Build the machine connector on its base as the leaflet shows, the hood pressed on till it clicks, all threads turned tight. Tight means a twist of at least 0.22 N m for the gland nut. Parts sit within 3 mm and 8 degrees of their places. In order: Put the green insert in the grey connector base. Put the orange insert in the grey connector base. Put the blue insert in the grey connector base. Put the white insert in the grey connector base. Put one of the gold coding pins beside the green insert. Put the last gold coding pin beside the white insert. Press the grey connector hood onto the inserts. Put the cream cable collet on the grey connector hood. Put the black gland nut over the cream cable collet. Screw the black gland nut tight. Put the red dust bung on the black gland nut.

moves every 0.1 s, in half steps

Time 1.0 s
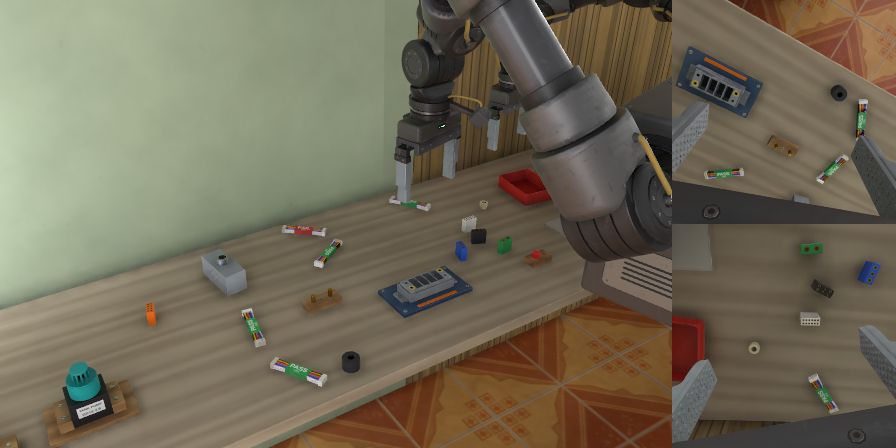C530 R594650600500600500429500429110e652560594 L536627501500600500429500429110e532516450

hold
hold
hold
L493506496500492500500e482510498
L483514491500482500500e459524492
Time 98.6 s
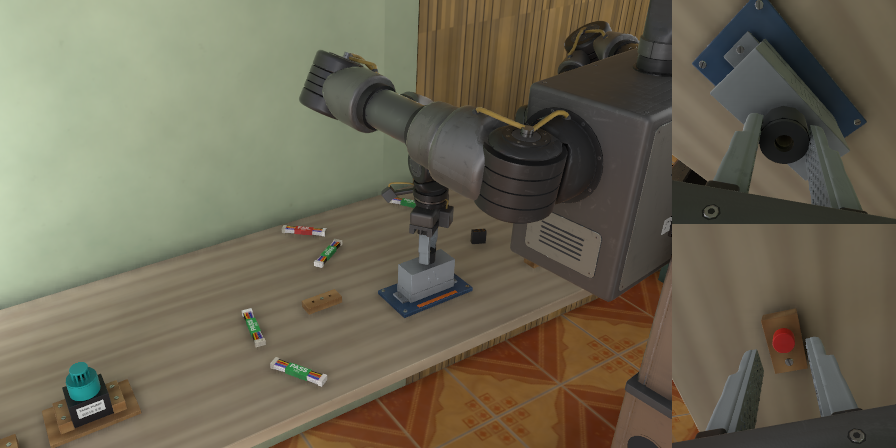C530 R609699567500600500448500585034e639603612 L544688541500600500552500585033e499585516

L496500502501634498500
L496500502501632498500
L497500503501634498500e513476506
L497500503501634498500
L497500503501634498500
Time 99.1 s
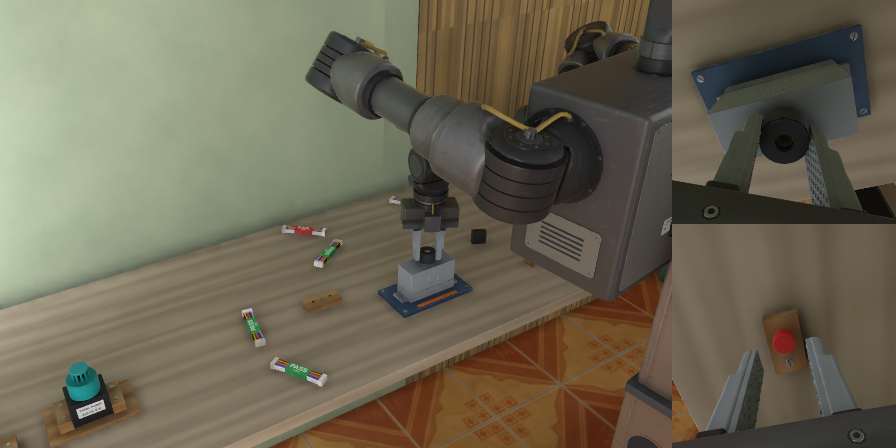C530 R609699567500600500448500585034e639603612 L544688540500600500600500492033e503580518

L497500503500632497500e500492500
L497500503498632499500
L497500503498632499500e500498500
L499500502498632499500e491506495
L499500502498632499500
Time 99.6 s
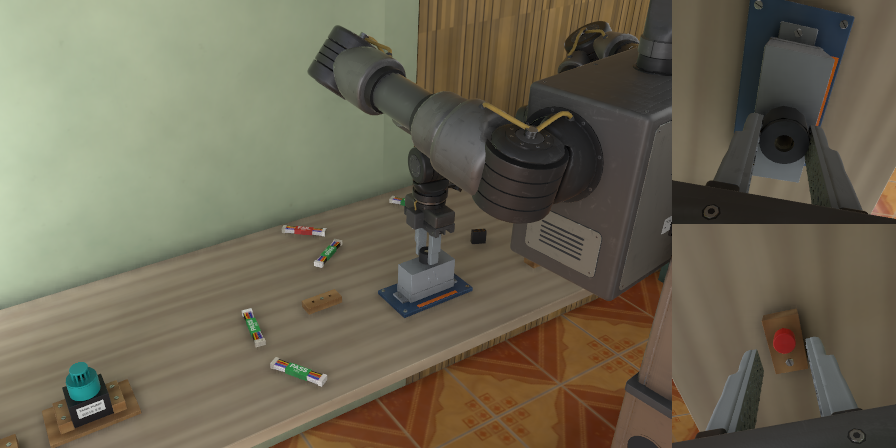C530 R609699567500600500448500585034e639603612 L543688541500600500548501412033e503579518

L500500503498632499500e500498500
L500500503498632499500e500500500
L499500502498630499500
L499500502498608499500
L499500502500582500500
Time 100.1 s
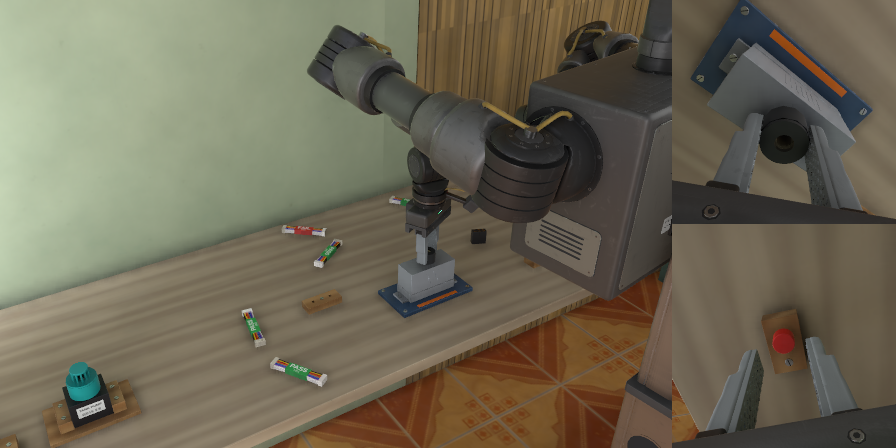C530 R609699567500600500448500585034e639603612 L544689541500600501438501422033e503578518

L499500502500550500500
hold
hold
hold
L499500502500500500511
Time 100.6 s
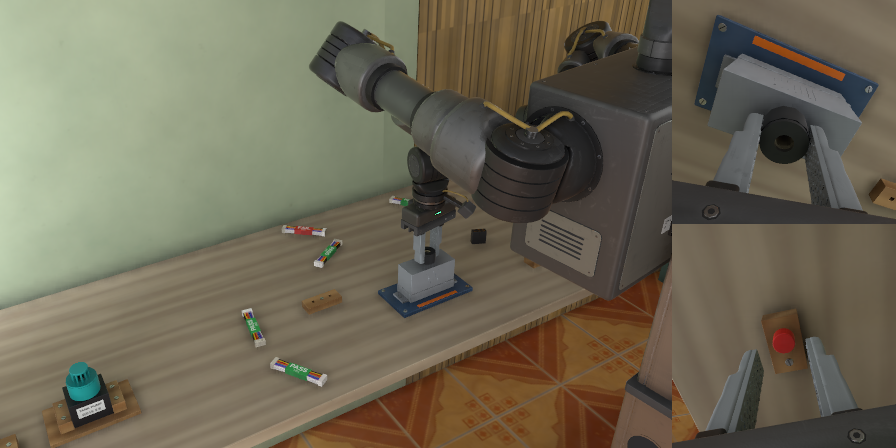C530 R609699567500600500448500585034e639603612 L544689541500600501422500437033e504577519

hold
hold
L501500498
L501500498500492500500
L501500498500472500500
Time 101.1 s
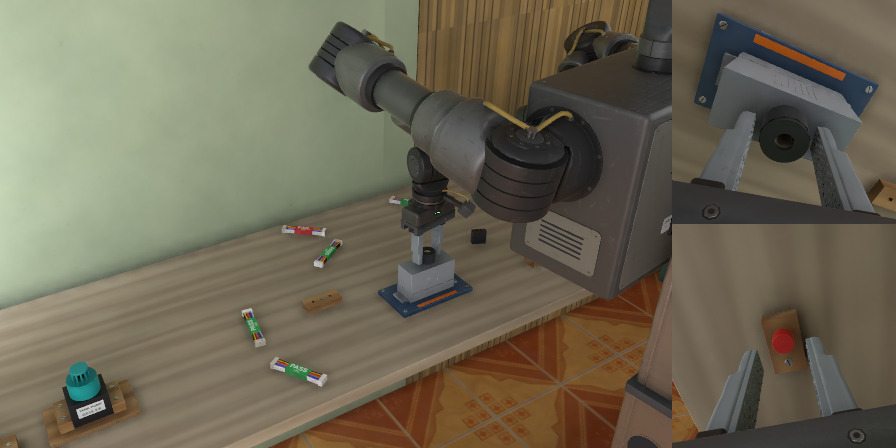C530 R609699567500600500448500585034e639603612 L543689541500600501423500436044e504577519

L500500500498442499500
L500500500498408499500
L498500499499384502500
L501500498499374502500e493518497
L501500498500370500500
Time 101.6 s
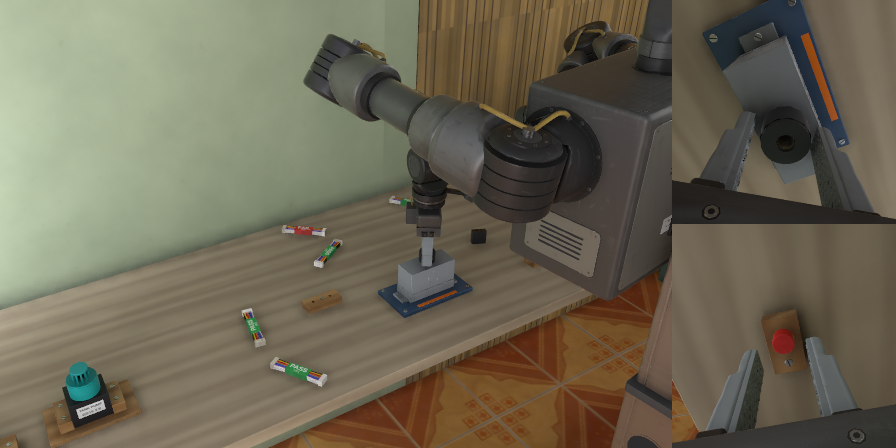C530 R609699567500600500448500585034e639603612 L543689541500600500490500401044e502581518

L500500500500370500500
L500500500500370500500
L500500500500372500500
L500500500499370502500e491520495
L501500498499368502500
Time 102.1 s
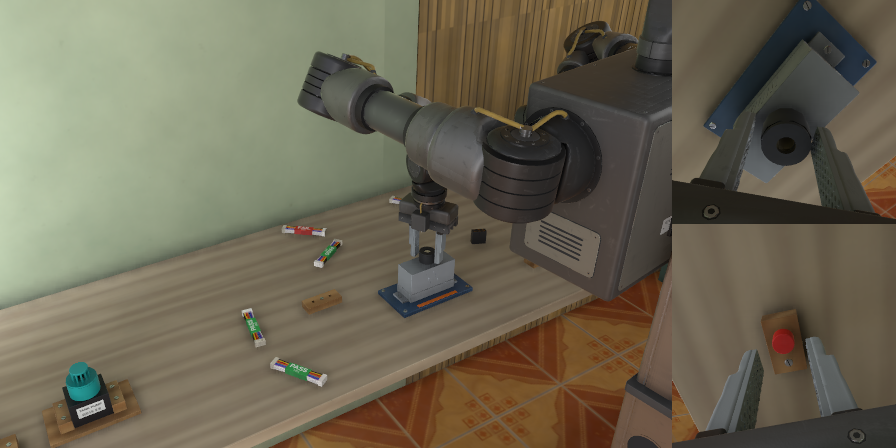C530 R609699567500600500448500585034e639603612 L543689541501600500584499445044e498587516

L500500500499370502500
L500500500502370501500
L500500500502370501500e492516494
L501500498500370500500
L500500500500370500500
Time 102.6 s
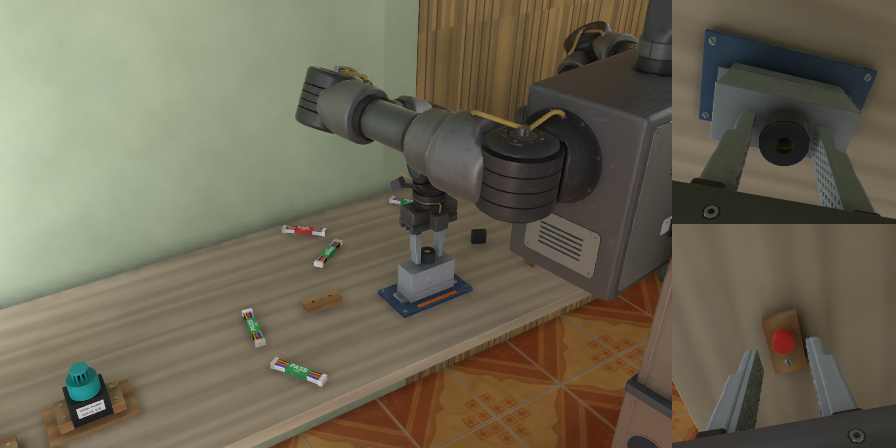C530 R609699567500600500448500585034e639603612 L544689541500600500581500559044e497592514

L500500500500370500500
L500500500499370502500e502498501
L500500500500370500500e505490507
L500498500500370500500
L501500498500370500500e498500499
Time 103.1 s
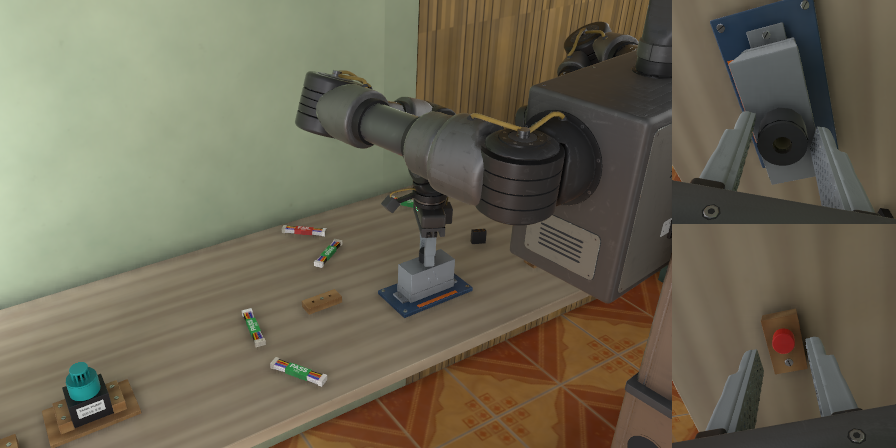C530 R609699567500600500448500585034e639603612 L544689541500600500483500599044e496594514

L500498500498370499500e500494500
L500500500500372500500
L500502500500380500500
L500500500500404500500e500504500
L500500500498436499460e505482507
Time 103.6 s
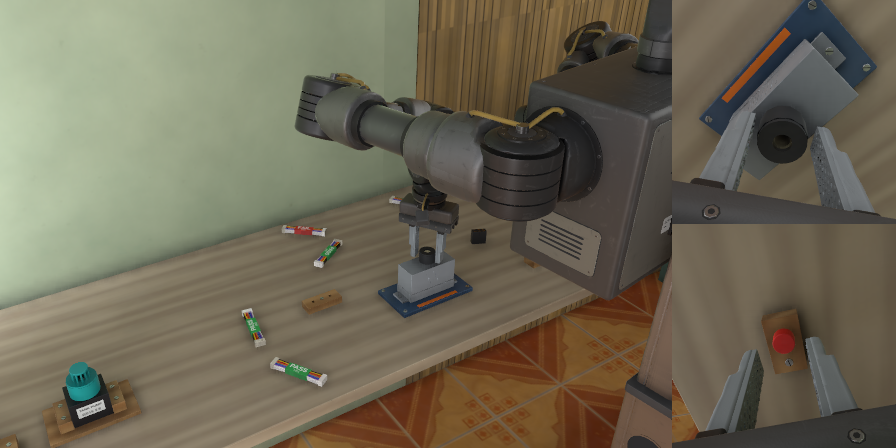C530 R609699567500600500448500585034e639603612 L543689541500600500410500544044e496595513

L500500500500468500460
L500500500500490500460
L497498500500498500466
hold
hold
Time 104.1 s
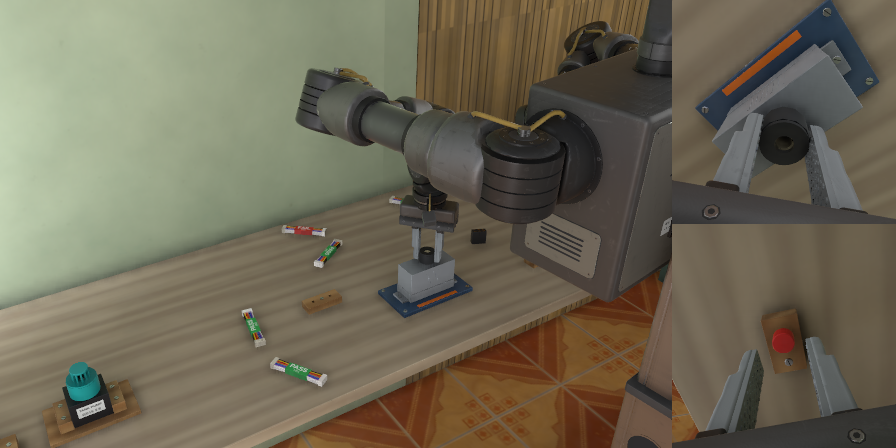C530 R609699567500600500448500585034e639603612 L544689541500600500406500535033e496593514

L499498502500510500500
L499498502500528500500
L499498502500556500500
L499498502500588500500e508480506
L497498500500610500500
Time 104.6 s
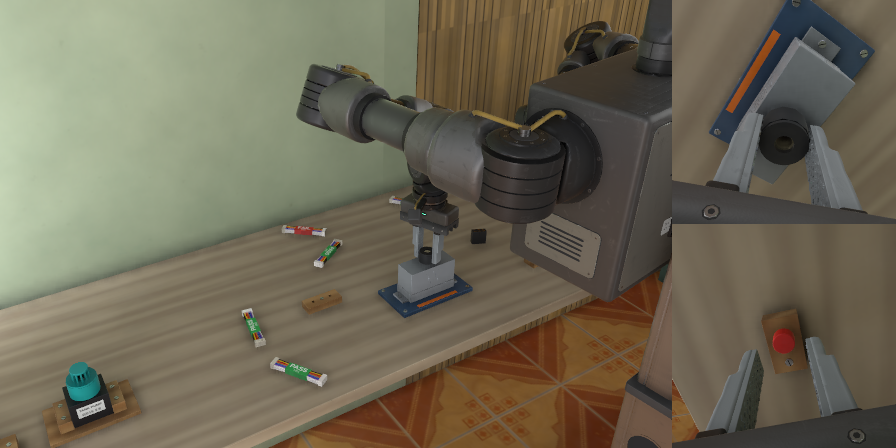C530 R609699567500600500448500585034e639603612 L544689541500600500430501571033e497591515

L497498500500624500500
L497498500500624500500
L497498500500628500500e508474506
L497498500501624498500
L497498500501626498500
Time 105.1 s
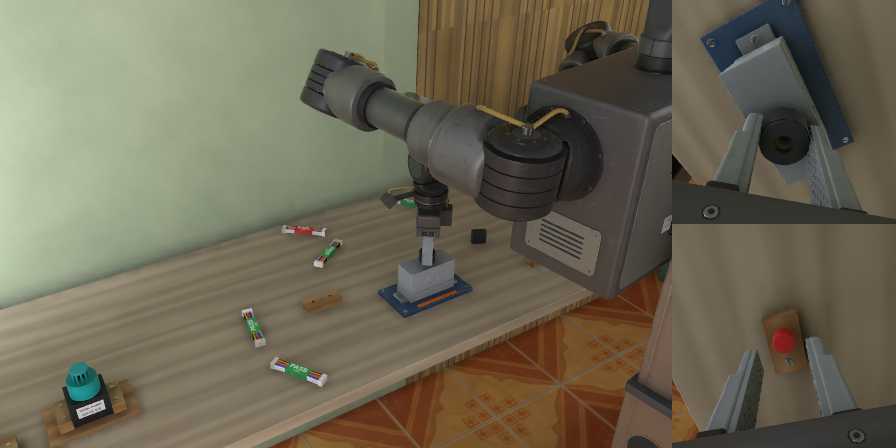C530 R609699567500600500448500585034e639603612 L544689541500600499526500597033e499586516

L496498502501624498500e507472503
L496498502501626498500
L496498502501626498500
L496498502501626498500
L497498503501626498500e513474506
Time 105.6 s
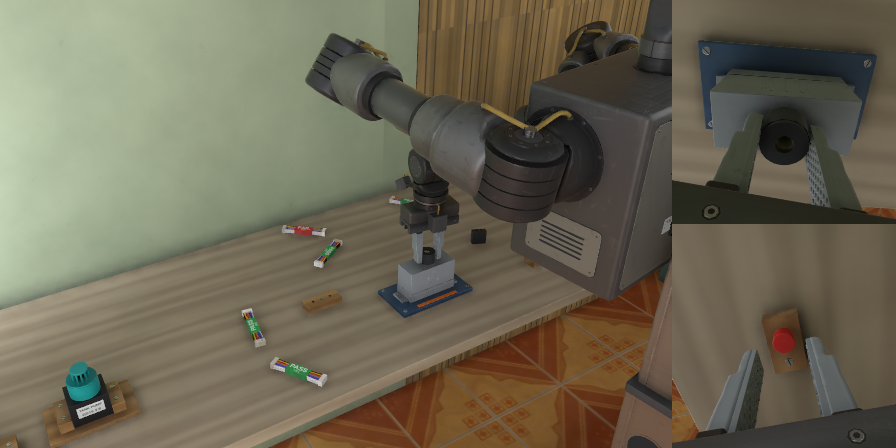C530 R609699567500600500448500585034e639603612 L544689540500600500596500526033e502581518

L497498503501626498500e506484502
L497498503501626498500e497496497
L497498503501626498500
L497498503500626497500e495498496
L497498503500624497500e495500496
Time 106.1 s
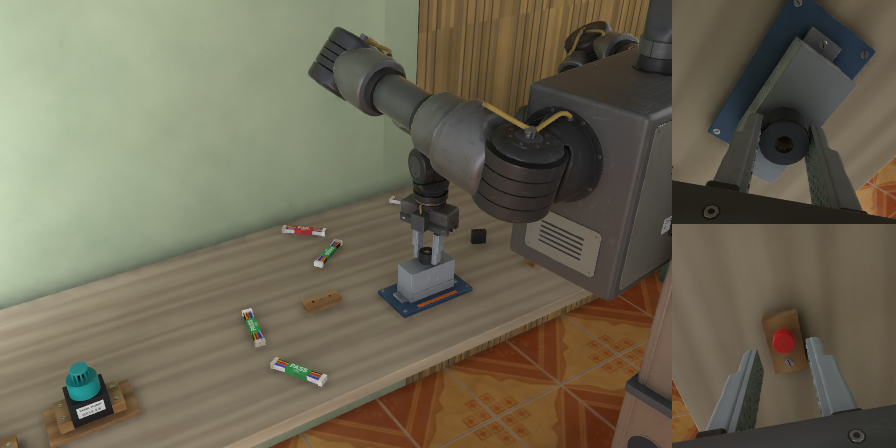C530 R609699567500600500448500585034e639603612 L544689541499600500578501437033e504579519

L497498503500614497500
L499498502500592497500
L499498502498572499500e498496499
L499498502498560499500e491510495
L499498502498554499500
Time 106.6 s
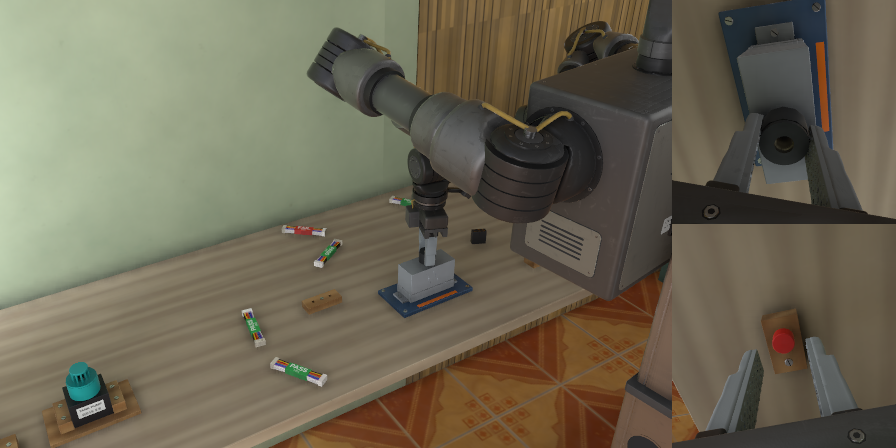C530 R609699567500600500448500585034e639603612 L544689541500600500511500401033e503579518

L499498502498546499500
L499498502498540499500
L499498502500536500500
L499498502500530500500
hold
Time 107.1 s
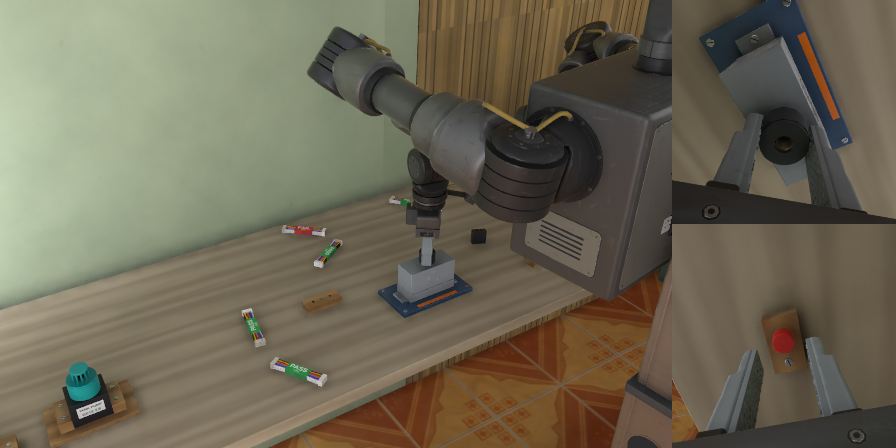C530 R609699567500600500448500585034e639603612 L544689541500600500484500401033e503579518

hold
hold
R500506500 L499498502500506500511
R501514498
R503528500
R502534501
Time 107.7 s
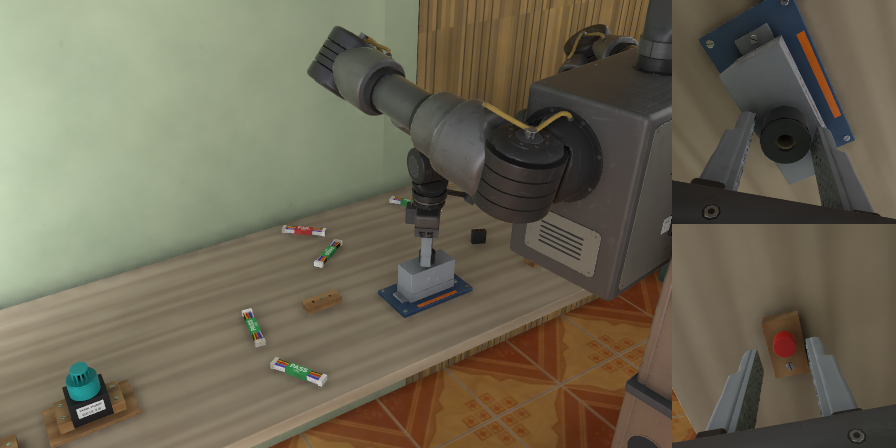C530 R609701567500600500448500585034e640605612 L543689541500600500482500402044e503578518

R500532500
R500522500500500500466
R500512497
R500504500
hold
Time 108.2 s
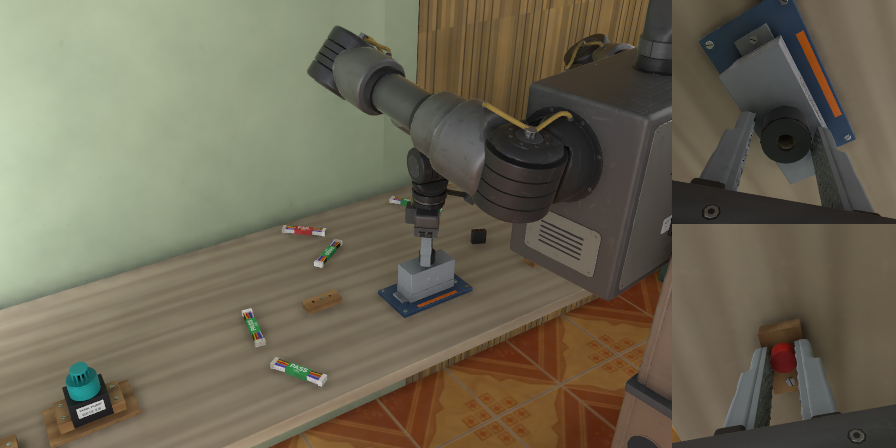C530 R609706567500600500448500585018e640609611 L543689541500600500481500402044e503578518

R500500500
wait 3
L500498500
R500492500 L500490500
R500478500 L500478500
R494456498e486460504 L497458497
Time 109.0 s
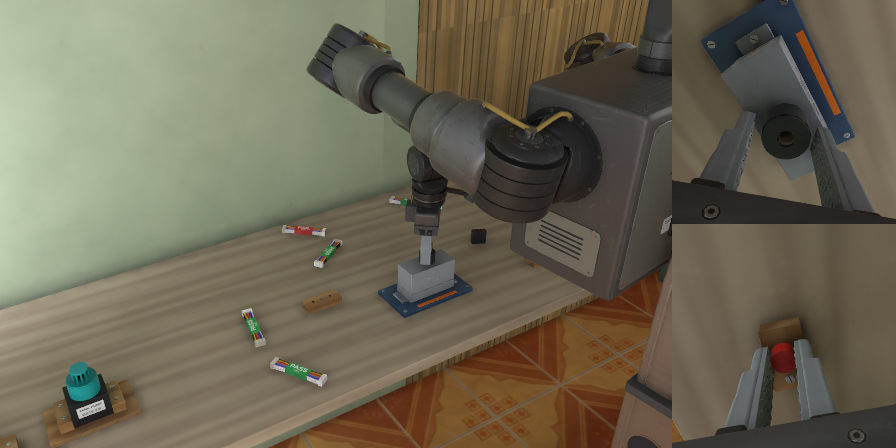C530 R609705567500600500448500585017e640608612 L543687541500600500481500402044e503577518

R483438492e472444503 L489438494
R464424484e448432494 L471424485
R440416475e430428488 L452418474
R411416464 L425422460
R391422456 L403434448
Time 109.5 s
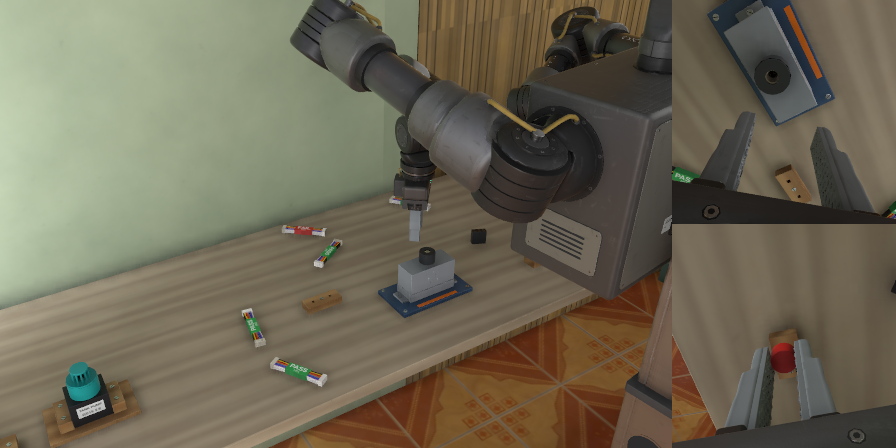C530 R599687562500600500448500585017e627592609 L535669537500600501481500402044e496562507

R375436451e389440447 L385456438
R371452447e387438432 L378476435e415492385
R366474446e389448424 L379490436e416516384
R368490447e401472422 L390498442e432522394
R374500450 L410500453e446526408
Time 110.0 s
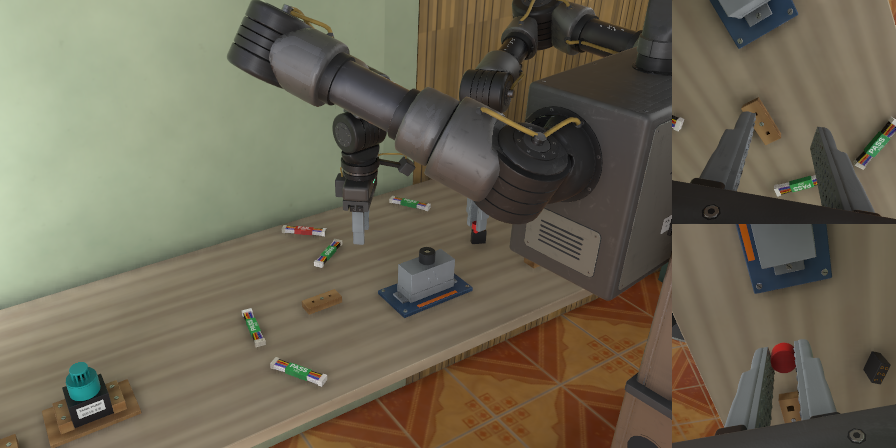C530 R570677551501600500448500585017e599580593 L509663523500600501481501402044e476560480

R383500454 L431500465e463528431
R402500462 L458498479e478516457
R426502471 L479500488
R454510484
R476518491
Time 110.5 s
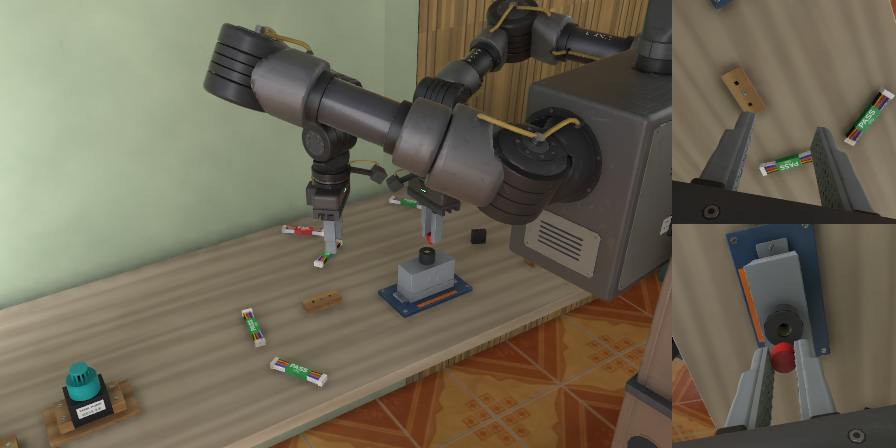C530 R546677541501600500448500585017e585581578 L496663516500600500481500402044e471563469

R491518498
hold
L500500500
R500500500
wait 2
R502502501
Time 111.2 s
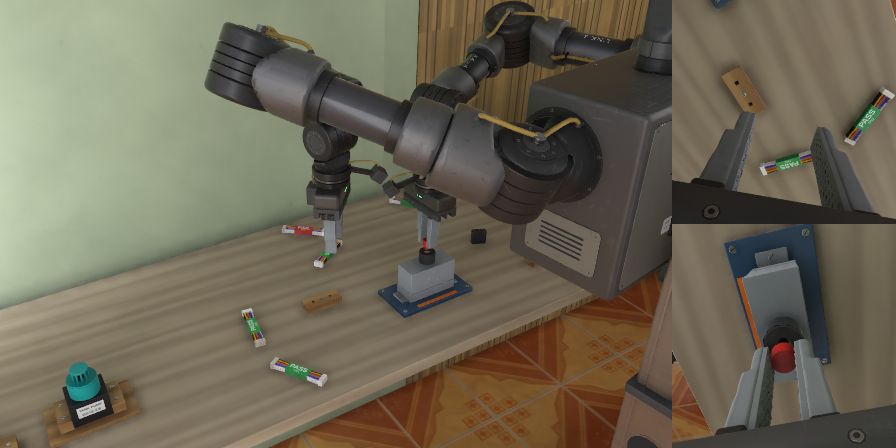C530 R544680540500600500448500585017e584583577 L496663516500600500481500402044e471563469

R503506500
R503508500
R501510498
R500512500
R500514500
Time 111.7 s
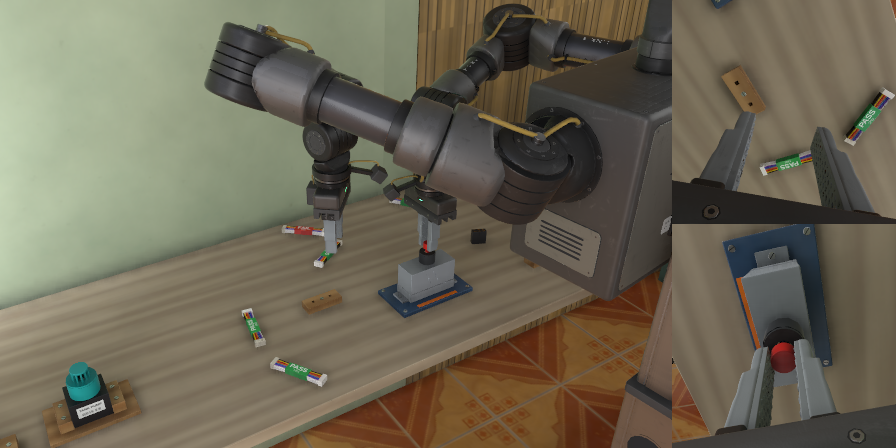C530 R544681540500600500448500585017e584585577 L496663516500600500481500402044e471563469

R500512500
R501510498
R501506498500500500512
hold
hold
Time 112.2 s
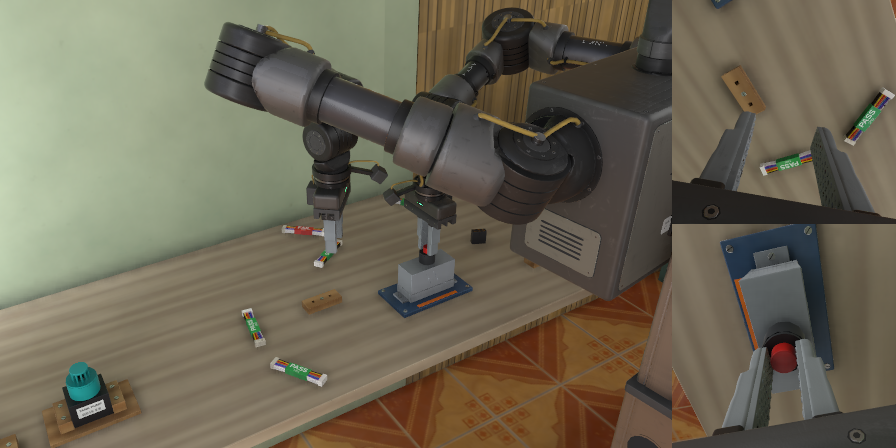C530 R544684540500600500448500585027e584586577 L496663516500600500481500402044e471563469

hold
hold
hold
R502490501
R502478501
R500456500
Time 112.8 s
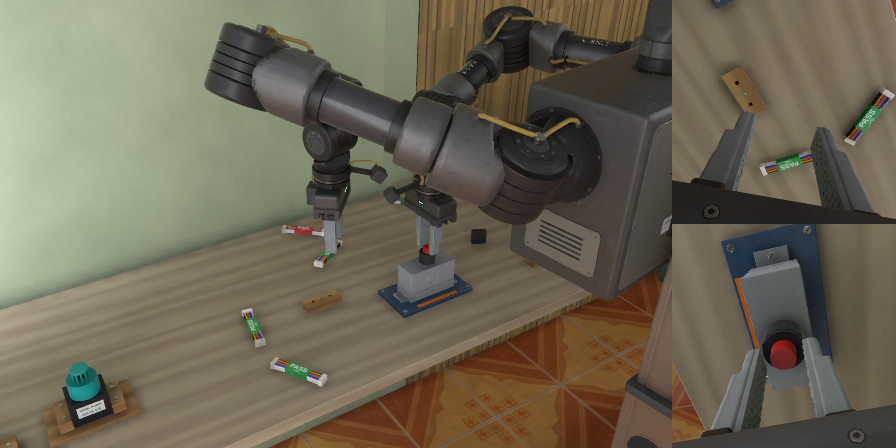C530 R544683540500600500448500585029e584585577 L496663516500600500481500402044e471563469

R500438500
R500424500
R500424500500500500500
R500432500
R500448500
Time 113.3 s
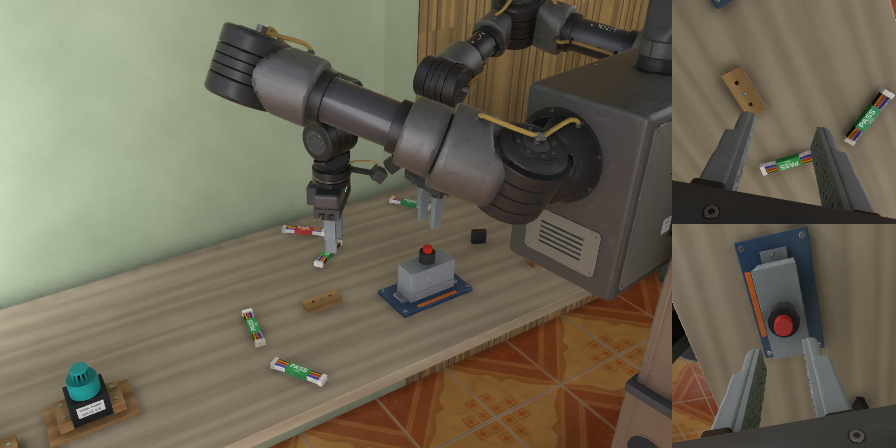C530 R544666540500600500448500585029e586573578 L496663516500600500481500402044e471563469

R500470500
R500486500
hold
hold
hold
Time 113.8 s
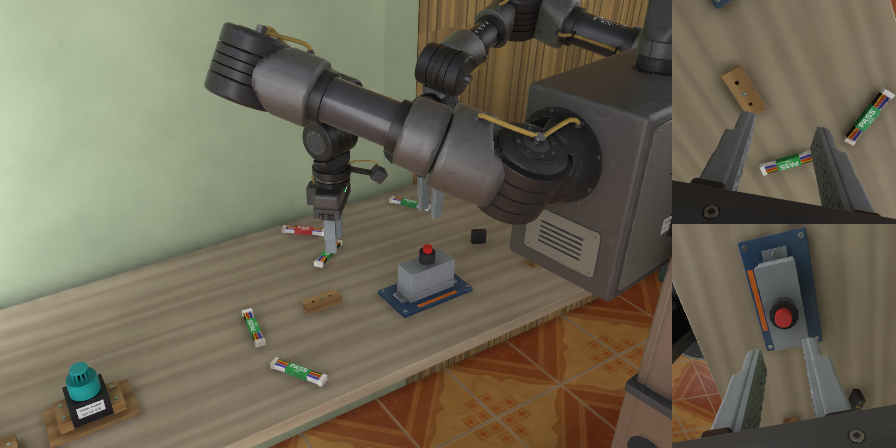C530 R544661540500600500448500585029e587570578 L496663516500600500481500402044e471563469

hold
hold
hold
hold
hold
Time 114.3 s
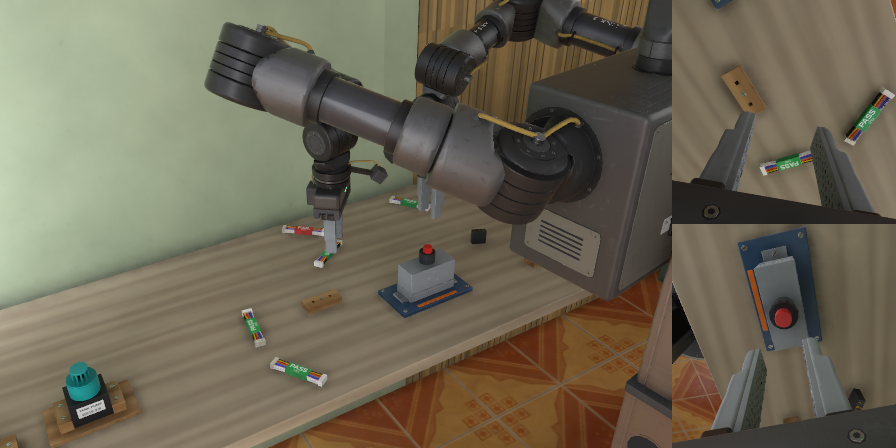C530 R544662541500600500448500585029e587570578 L496663516500600500481500402044e471563469

done
